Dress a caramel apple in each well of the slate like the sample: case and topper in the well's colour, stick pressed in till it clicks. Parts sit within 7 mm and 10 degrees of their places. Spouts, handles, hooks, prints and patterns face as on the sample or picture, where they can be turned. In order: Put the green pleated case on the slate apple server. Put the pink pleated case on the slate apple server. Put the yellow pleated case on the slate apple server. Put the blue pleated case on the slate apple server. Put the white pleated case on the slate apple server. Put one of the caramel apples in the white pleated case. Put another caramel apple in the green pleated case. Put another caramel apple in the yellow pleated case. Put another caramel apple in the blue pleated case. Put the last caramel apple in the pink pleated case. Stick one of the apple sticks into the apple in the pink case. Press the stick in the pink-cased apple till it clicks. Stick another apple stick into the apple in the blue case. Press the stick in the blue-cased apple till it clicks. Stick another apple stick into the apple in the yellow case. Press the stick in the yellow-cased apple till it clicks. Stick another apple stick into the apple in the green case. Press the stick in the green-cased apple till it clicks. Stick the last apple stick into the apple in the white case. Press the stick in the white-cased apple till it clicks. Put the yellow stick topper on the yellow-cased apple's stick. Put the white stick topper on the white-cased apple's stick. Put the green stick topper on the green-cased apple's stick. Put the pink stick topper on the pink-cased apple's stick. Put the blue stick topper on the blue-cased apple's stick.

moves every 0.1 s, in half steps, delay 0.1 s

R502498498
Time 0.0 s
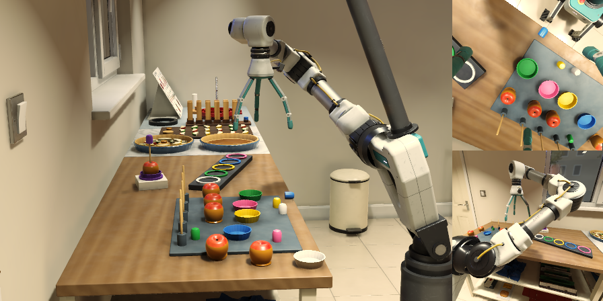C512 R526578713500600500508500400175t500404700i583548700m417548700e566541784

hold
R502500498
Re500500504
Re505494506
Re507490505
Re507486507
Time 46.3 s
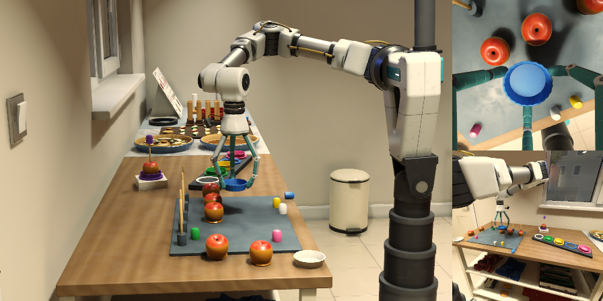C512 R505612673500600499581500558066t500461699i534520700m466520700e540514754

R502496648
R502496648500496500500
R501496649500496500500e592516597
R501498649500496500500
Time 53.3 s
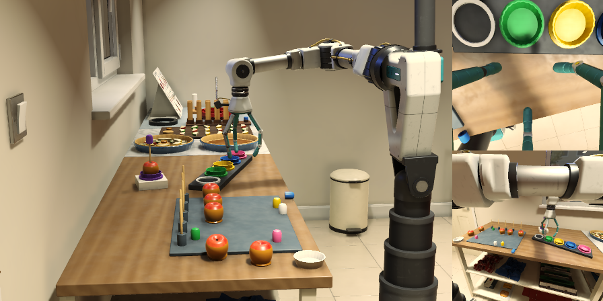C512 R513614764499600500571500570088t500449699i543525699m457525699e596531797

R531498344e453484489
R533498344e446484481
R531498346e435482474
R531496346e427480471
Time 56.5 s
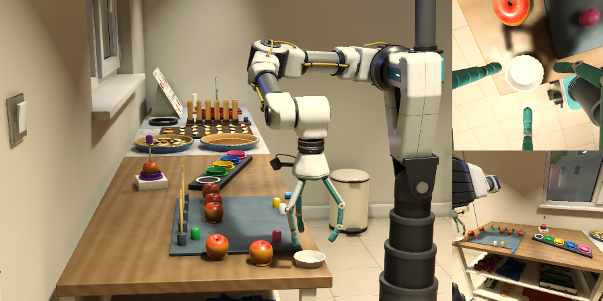C512 R547624584500600500571500570088t500449699i543525699m457525699e530527668

hold
hold
hold
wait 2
R500498502
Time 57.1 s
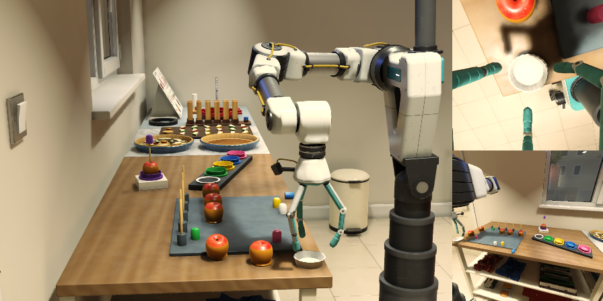C512 R547625584500600500571500570088t500449699i543525699m457525699e530528667

R500500504
hold
R500500502
hold
hold
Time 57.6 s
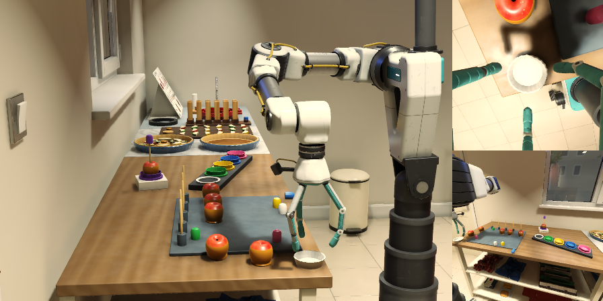C512 R547625584500600500571500570088t500449699i543525699m457525699e530528668

R502512500
R502524500t500503500i498499500m502499500
R502538500i497498500m503498500
R502546500t500506500i492495500m508495500
R504544500t500501500i499500500m501500500
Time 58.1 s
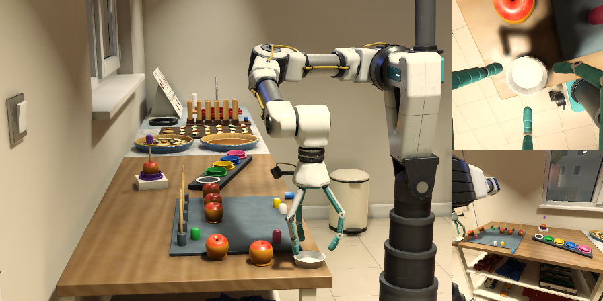C512 R547629584500600500571500570082t500452699i541523699m459524699e530531667

R502538500t500506500i494497500m506497500
R502524500t500499500i502501500m498501500
Rt500499500
hold
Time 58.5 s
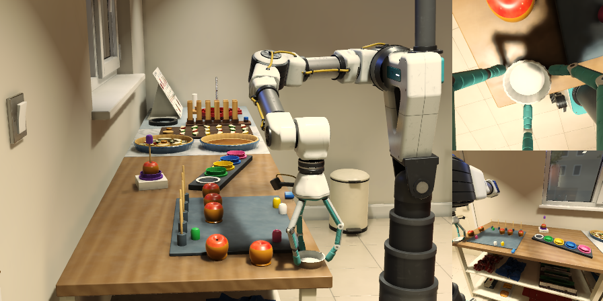C512 R547635584500600500571500570075t500455700i538522699m462522699e530534667

Rt500503500i497498500m503498500
Rt500505500i496498500
Rt500505500i496498500m504498500
Rt500505500i496498500m504498500
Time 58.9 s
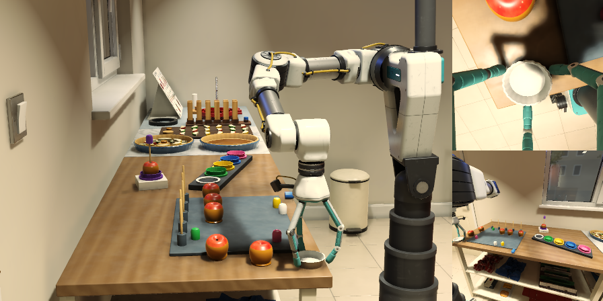C512 R547635584500600500571500570071t500458700i536521699m464521699e530534667

Rt500505500i496498500m504498500
Rt500501500i499499500m502499500
Rt500505499i493495499m507495499
Ri492495499
Rt500506499m508495499
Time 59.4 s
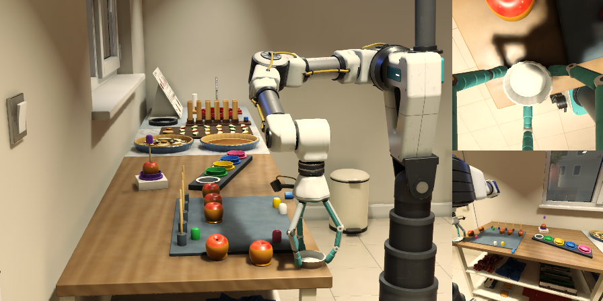C512 R547635584500600500571500570067t500461699i535520700m466520700e530534667

hold
hold
R502480500
R500460504500498500500
R494432521
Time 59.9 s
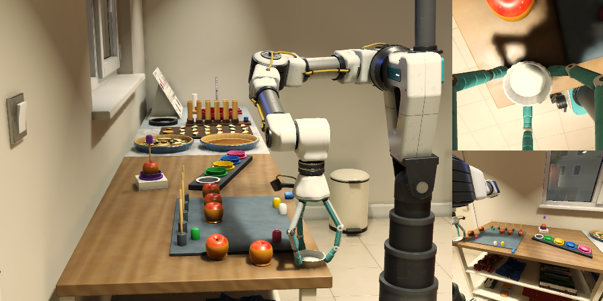C512 R547633584500600500571500570066t500461699i534520700m466520700e530532667

R484416546
R472420579500498500500
R462432604500496500500
R456446623
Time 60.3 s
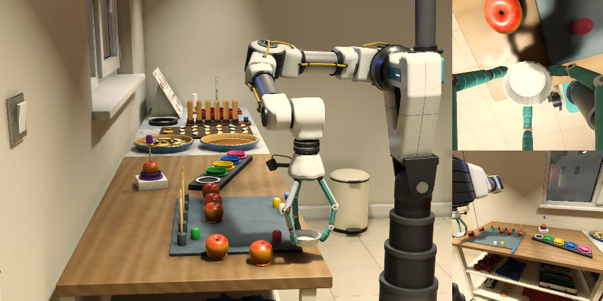C512 R543622594500600499570501571066t500461699i534520700m466520700e526525678

R453454631502496500500
R453460635502496500500
R453464637502496500500
R451470637e504478646
